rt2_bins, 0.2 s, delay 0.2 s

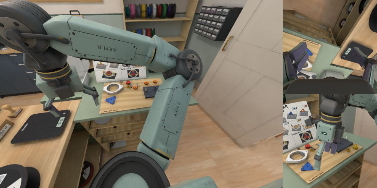R 498 150 214, 8 11 -99, -33 94 8, 110. Camera 235 -20 491, 69 -18 -70, -25 -97 0

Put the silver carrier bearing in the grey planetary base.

0 159 110 120 126 118 117 143
